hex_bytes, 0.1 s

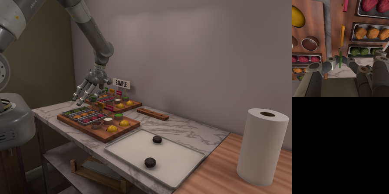R -288 312 1006, -27 96 8, -59 -10 -80, 0, tips 0 -12 175, 30 108 171, 0 9 177, -30 95 176. Base. Camera 392, 1 28 96, 100 -3 0

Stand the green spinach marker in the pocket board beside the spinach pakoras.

7F380081A7F87E7800FFF800800800800800800800800800800800800800800800
